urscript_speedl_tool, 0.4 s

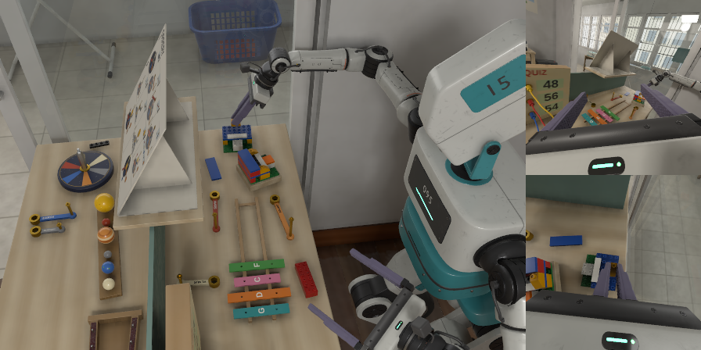R -90 1093 1293, -53 85 -4, -8 0 100, 14. L 145 896 555, -71 7 70, 63 -38 68, 128. Base. Camera 1165, 0 72 69, 100 0 0

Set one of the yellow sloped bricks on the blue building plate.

speedl(in_tool([-0.017, -0.002, 0.023, 0.00, 0.00, 0.00]), a=5) # right
rq_move(255) # right
speedl(in_tool([0.000, 0.000, 0.000, 0.00, 0.00, 0.00]), a=5) # left
rq_move(0) # left
set_base([0.000, 0.000, 0.000])
